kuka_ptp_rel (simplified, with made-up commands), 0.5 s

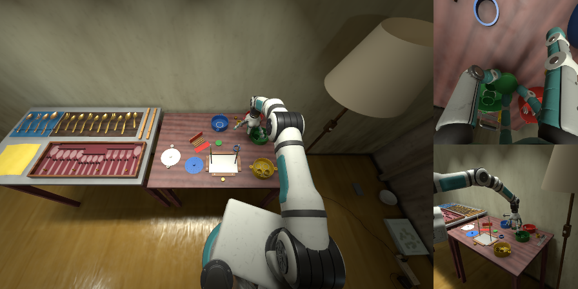R joints -18 75 52 0 53 21, 729 214 90, 1 0 -100, 100 -6 1, 41, tips 0 -28 147, 99 -32 140, 17 24 147, -17 24 146, -99 -32 140. Torso joints 775. Base. Camera 10 211 968, 51 17 -84, 32 -95 0

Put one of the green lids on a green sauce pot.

PTP_REL {A1 4.08, A2 0.45, A3 1.22, A4 -0.30, A5 -1.48, A6 -14.69}
GRIP(26.7)
SET_index({index_x -3.9, index_y 1.3, index_z 1.2})
SET_little({little_x 3.3, little_y 0.9, little_z 1.3})
